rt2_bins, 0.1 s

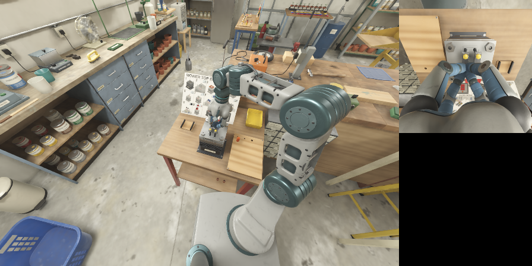R 474 156 227, 1 0 -100, 81 59 1, 1, tips 0 -10 158, 11 0 159, 0 10 159, -11 0 158. Base. Camera 11 174 747, 60 10 -80, 16 -99 0

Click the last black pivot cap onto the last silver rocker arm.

0 128 128 130 128 128 128 255 128 128 128 128 128 128 128 128 128 128 128 128 128 128 128
